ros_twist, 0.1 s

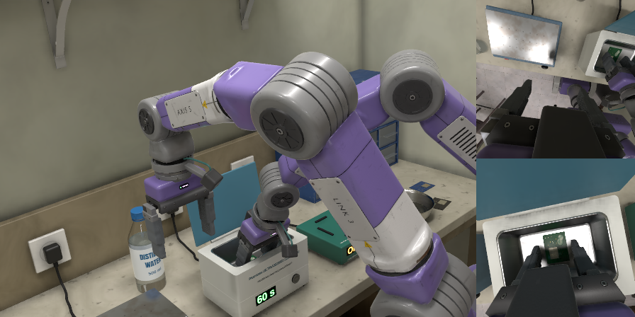R 479 110 89, 44 0 -90, -1 -100 0, 60. L 411 310 252, 0 0 -100, 0 -100 0, 91. Camera -298 701 709, 75 -55 -37, -62 -78 -9

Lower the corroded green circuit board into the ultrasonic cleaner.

right_twist: {linear: {x: -0.007, y: 0.000, z: 0.173}, angular: {x: 0.00, y: 0.00, z: 0.00}}
right_gripper: {position: 0.060}
left_twist: {linear: {x: 0.000, y: 0.000, z: 0.000}, angular: {x: 0.00, y: 0.00, z: 0.00}}
left_gripper: {position: 0.091}
